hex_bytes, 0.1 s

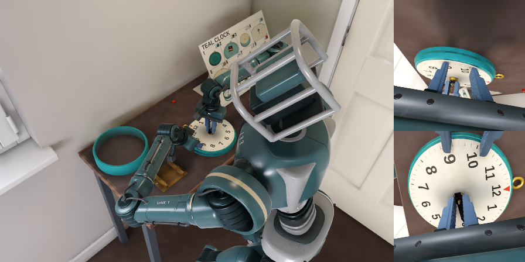R 47 1048 977, 1 100 -2, -90 2 43, 14. L -16 1056 912, 43 78 45, -73 1 69, 40. Base. Camera 1093, -1 74 68, 100 1 0

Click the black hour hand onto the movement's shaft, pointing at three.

802800838800800800F2A800800800800800800A1C800800800
